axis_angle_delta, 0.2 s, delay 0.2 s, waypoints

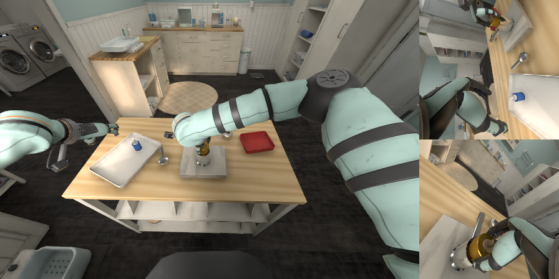R 511 23 931, -1 0 -100, 91 -41 0, 45, tips 12 9 105, 18 67 106, 4 67 105. L 493 362 1002, 43 38 -82, -66 75 0, 59, tips 13 -3 105, 18 -75 105, 4 -75 105. Camera 152 3 1354, 68 -1 -73, -1 -100 1

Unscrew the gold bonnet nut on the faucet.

right position: 0.0 -0.2 0.0; rotation: 0.00 0.00 1.00 48.0; gripper: 2.7; thumb: 0.1 1.4 -0.2; index: -0.1 -1.0 -0.2; middle: 0.0 -0.3 -0.1
left position: 0.0 -0.1 0.0; thumb: 0.0 -0.1 0.0; index: 0.0 0.1 0.0; middle: 0.0 0.0 0.0
